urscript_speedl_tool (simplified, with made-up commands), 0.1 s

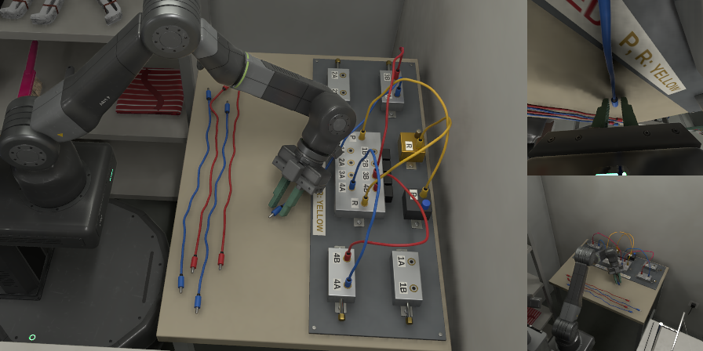R 34 1132 714, -46 76 -45, 70 0 -72, 20. Base. Camera 1948, 0 82 57, 100 0 0

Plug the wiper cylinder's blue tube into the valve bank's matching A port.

speedl(in_tool([0.000, 0.000, 0.000, 0.00, 0.00, 0.00]), a=5)
rq_move(254)
set_base([0.000, 0.000, 0.00])
